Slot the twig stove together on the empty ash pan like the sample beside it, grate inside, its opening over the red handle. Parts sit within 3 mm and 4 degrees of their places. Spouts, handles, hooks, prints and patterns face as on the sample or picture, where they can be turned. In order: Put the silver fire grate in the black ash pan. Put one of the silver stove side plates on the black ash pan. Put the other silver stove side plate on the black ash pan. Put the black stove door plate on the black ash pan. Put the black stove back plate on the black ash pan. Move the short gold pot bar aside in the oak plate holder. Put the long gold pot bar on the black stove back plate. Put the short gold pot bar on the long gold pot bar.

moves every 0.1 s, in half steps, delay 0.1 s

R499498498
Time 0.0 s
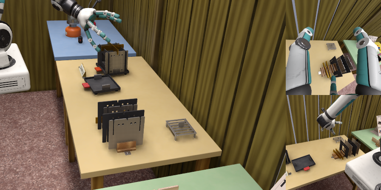C528 R466604593587543475457540419158t500410647i585472647m553573647r447573647l415472647e379506543

Ri502499499l498499499
Ri510497495l490497495
Ri519494489l481494489
Ri518494489l482494489
Ri516495489l484495489
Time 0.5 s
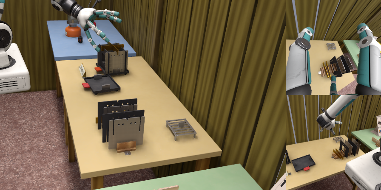C528 R466603593587543475457540419158t500410647i601467638m553573647r447573647l399467638e379506543

Ri512496491l488496491
hold
hold
hold
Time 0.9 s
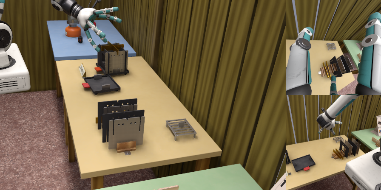C528 R466604593587543475457540419158t500410647i613463629m553573647r447573647l387463629e379506543

B503495500
B509484500
B517471500
B521463500
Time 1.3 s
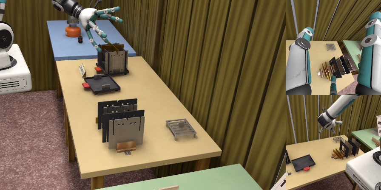C528 R471603590587543475457540419158t500410647i613463629m553573647r447573647l387463629e385506538

B520465500
B514475500
R492498506 B506489500
hold
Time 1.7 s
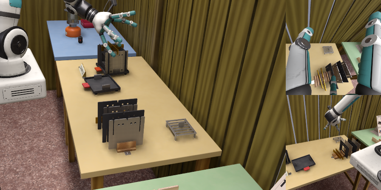C528 R485604581586544475457540419158t500410647i613463629m553573647r447573647l387463629e396506531

hold
hold
hold
hold
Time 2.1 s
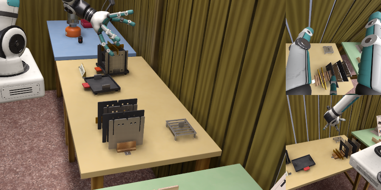C528 R482603582587543475457539419158t500410647i613463629m553573647r447573647l387463629e395506532

hold
hold
hold
R504502495502502501500t500504500m498497500r502497500
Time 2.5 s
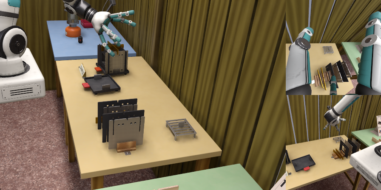C528 R483604582587543475457540419158t500410647i613463629m553573647r447573647l387463629e395506531

R509504492506504502500t500507500m496494500r504494500
R517510490511508505500t500510500m494492500r506492500
R524516488517512507500t500510500m494492500r506492500
R532522484523516509500t500509500m494492500r506492500
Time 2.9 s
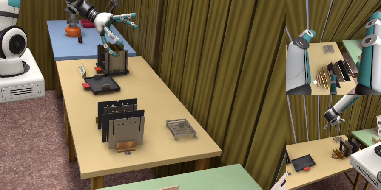C528 R486606580584548474451544425143t500421647i613463629m547564647r453564647l387463629e397506532

R538524482524518509500t500507500m494492500r506492500
R538526482524520511500t500505500m494491500r506491500
R538526482526522510500t500505500m494491500r506491500
R538526482526522510500t500506500m494491500r506491500
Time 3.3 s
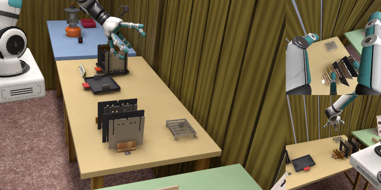C528 R495613577575560472437553443121t500429647i613463629m540554647r460554647l387463629e402508534

R538526482524522509500t500507500m493491500r507491500
R538526482524522509500t500508500m493491500r507491500
R539526480524522509500t500508500m493491500r507491500
R539528480524522509500t500508500m493491500r507491500
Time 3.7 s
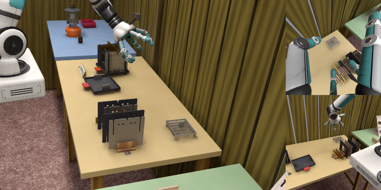C528 R504620573565570472425556466098t500438647i613463629m532544647r468544647l387463629e409510535

R538528482524524509500t500508500m493491498r507491498
R538528482523526509500t500508500m493490494r507490494
R539528480523526509500t500509500m493490490r507490490
R537528479523526509500t500510499m494491488r506491488
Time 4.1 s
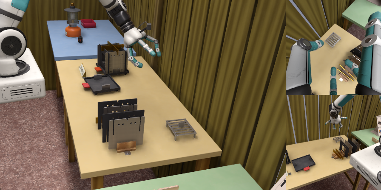C528 R512627570555579473417555492071t500448647i613463629m523532641r477532641l387463629e417513536

R537528479523526509500t500511496m494492491r506492491
R538528482521526508500t500511492m494492495r506492495
R538530482521526508500t500511489m494491498r506491498
R538532482521526508500t500510489m494491499r506491499
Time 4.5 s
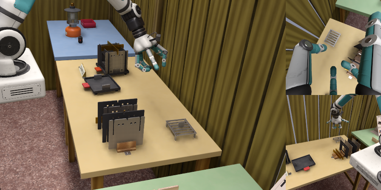C528 R521634566544587477414548518045t500462639i613463629m516522633r484522633l387463629e426517537

R539530480521528508500t500510493m494491500r507491500
R539530480520528510500t500509497m497496500r503496500
R537532479520528510500t500508500m497496500r503496500
R537534479518530509500t500506500m497497500r502497500
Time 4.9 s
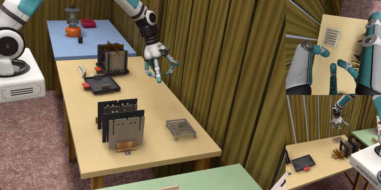C528 R530642563532593482418537544025t500474633i613463629m511514633r489514633l387463629e436523536

R538534482518530509500t500505500
R538534482518530509500t500506500
R537536481516530511500t500505500
R537538481516530511500t500505500
